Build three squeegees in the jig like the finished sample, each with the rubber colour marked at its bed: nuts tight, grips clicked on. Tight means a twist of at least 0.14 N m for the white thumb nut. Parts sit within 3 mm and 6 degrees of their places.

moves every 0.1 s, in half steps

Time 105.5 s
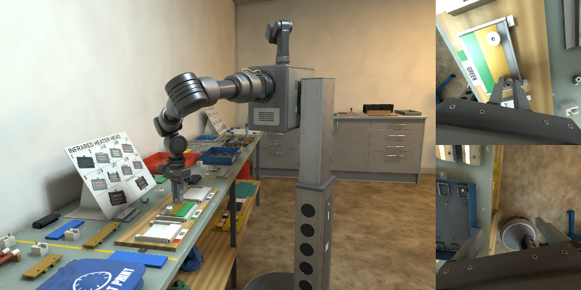C511 R559584741500600500599500514110e613490749 L461607518500600500432500574020e480507469

L502500501498616499500
L502500501498618499500
L500500500500616500500
L500500500500616500500
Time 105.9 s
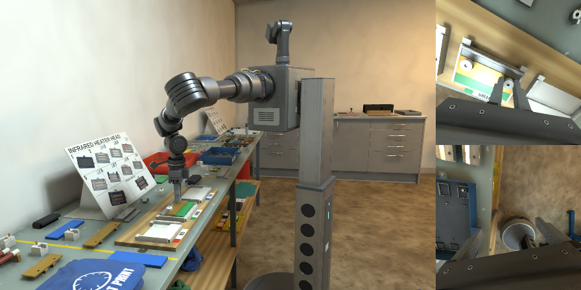C511 R559584741500600500599500514110e613490749 L462607519500600500509500600020e480507469

L500500500500618500500
L500500500500618500500
L500500500500616500500
L500500500500616500500
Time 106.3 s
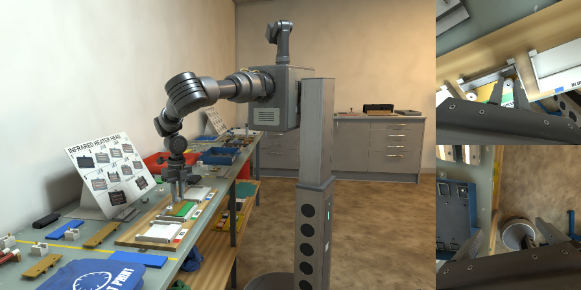C511 R559584741500600500599500514110e613490749 L462607519500600500580500560020e479507469

L500500500500616500500e502504501
L500500500500618500500
L500500500500616500500
L500500500500618500500
